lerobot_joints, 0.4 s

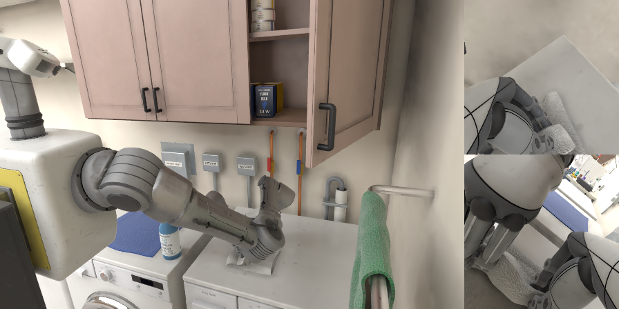R joints 33 36 -21 72 83 -86 -78, 627 -291 46, -1 7 -100, -7 100 7, 5, tips 15 29 135, 24 50 134, 6 51 135, -11 51 131. L joints 70 -2 -98 70 55 -27 24, 516 -304 49, 2 -5 -100, -17 98 -5, 7, tips 17 -39 134, 25 -62 135, 7 -62 136, -11 -59 132. Torso joints 889. Camera -328 -644 754, 87 38 -32, 39 -92 -5
{"right_j1.pos": 33.1, "right_j2.pos": 35.5, "right_j3.pos": -21.1, "right_j4.pos": 72.4, "right_j5.pos": 83.2, "right_j6.pos": -86.1, "right_j7.pos": -78.5, "right_grip.pos": 5, "right_thumb_x.pos": 15.0, "right_thumb_y.pos": 29.3, "right_thumb_z.pos": 134.6, "right_index_x.pos": 24.1, "right_index_y.pos": 49.6, "right_index_z.pos": 134.1, "right_middle_x.pos": 6.4, "right_middle_y.pos": 50.7, "right_middle_z.pos": 135.2, "right_ring_x.pos": -11.0, "right_ring_y.pos": 51.4, "right_ring_z.pos": 130.9, "left_j1.pos": 70.1, "left_j2.pos": -1.6, "left_j3.pos": -97.8, "left_j4.pos": 70.0, "left_j5.pos": 55.0, "left_j6.pos": -27.0, "left_j7.pos": 23.7, "left_grip.pos": 7, "left_thumb_x.pos": 16.6, "left_thumb_y.pos": -38.7, "left_thumb_z.pos": 134.1, "left_index_x.pos": 24.8, "left_index_y.pos": -61.7, "left_index_z.pos": 134.9, "left_middle_x.pos": 6.6, "left_middle_y.pos": -61.9, "left_middle_z.pos": 135.9, "left_ring_x.pos": -11.4, "left_ring_y.pos": -59.2, "left_ring_z.pos": 131.6, "t1.pos": 889.2}

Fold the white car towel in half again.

{"right_j1.pos": 33.2, "right_j2.pos": 35.4, "right_j3.pos": -21.3, "right_j4.pos": 72.2, "right_j5.pos": 82.9, "right_j6.pos": -86.0, "right_j7.pos": -78.6, "right_grip.pos": 0, "right_thumb_x.pos": 18.0, "right_thumb_y.pos": 54.2, "right_thumb_z.pos": 126.6, "right_index_x.pos": 21.4, "right_index_y.pos": 39.8, "right_index_z.pos": 129.8, "right_middle_x.pos": 5.6, "right_middle_y.pos": 45.1, "right_middle_z.pos": 132.0, "right_ring_x.pos": -11.0, "right_ring_y.pos": 51.2, "right_ring_z.pos": 130.8, "left_j1.pos": 69.8, "left_j2.pos": -1.9, "left_j3.pos": -97.6, "left_j4.pos": 69.6, "left_j5.pos": 54.5, "left_j6.pos": -27.1, "left_j7.pos": 24.2, "left_grip.pos": 0, "left_thumb_x.pos": 18.6, "left_thumb_y.pos": -59.5, "left_thumb_z.pos": 126.8, "left_index_x.pos": 23.1, "left_index_y.pos": -50.9, "left_index_z.pos": 130.6, "left_middle_x.pos": 6.0, "left_middle_y.pos": -52.9, "left_middle_z.pos": 131.7, "left_ring_x.pos": -11.3, "left_ring_y.pos": -56.0, "left_ring_z.pos": 130.1, "t1.pos": 888.9}
